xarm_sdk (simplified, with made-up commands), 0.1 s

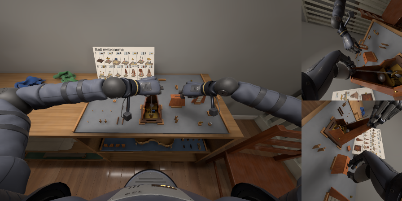R 530 -205 966, 48 -14 -86, 27 96 0, 12, tips 15 33 124, 24 60 125, 6 61 125, -10 40 66, -21 40 59. L 491 -21 1041, 62 -19 -76, 0 97 -25, 0, tips 13 -41 124, 22 -54 125, 6 -55 125, -10 -43 56, -22 -42 51. Base. Head 0 50. Camera 127 0 1411, 64 0 -77, 0 -100 0
right.set_servo_cartesian([530.1, -204.7, 966.3, -179.9, 30.2, 164.2])
right.set_gripper_position(106)
right.move_thumb(14.5, 33.4, 124.0)
right.move_index(24.2, 60.0, 124.9)
right.move_middle(6.3, 60.7, 124.9)
right.move_ring(-9.7, 40.0, 66.2)
right.move_little(-20.9, 39.5, 59.5)
left.set_servo_cartesian([491.0, -20.6, 1041.2, -161.8, 37.2, -168.7])
left.set_gripper_position(0)
left.move_thumb(13.4, -41.4, 124.0)
left.move_index(22.1, -54.2, 125.0)
left.move_middle(5.5, -54.8, 125.1)
left.move_ring(-10.2, -42.7, 55.7)
left.move_little(-21.9, -41.6, 50.7)
base.move(0.0, 0.0, 0.0)
head.move(0.1, 50.0)

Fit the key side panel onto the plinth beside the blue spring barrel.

right.set_servo_cartesian([529.9, -204.6, 966.6, -179.9, 30.2, 164.2])
right.set_gripper_position(108)
right.move_thumb(14.6, 33.6, 123.9)
right.move_index(24.1, 59.6, 124.6)
right.move_middle(6.3, 60.3, 124.9)
right.move_ring(-9.8, 40.0, 65.9)
right.move_little(-20.7, 39.5, 59.6)
left.set_servo_cartesian([491.1, -20.7, 1032.6, -161.8, 37.2, -168.7])
left.move_thumb(20.2, -82.1, 98.2)
left.move_index(18.9, -31.9, 113.0)
left.move_middle(4.8, -33.8, 112.0)
left.move_ring(-10.3, -43.0, 55.3)
left.move_little(-21.5, -41.5, 50.8)
head.move(0.2, 50.0)
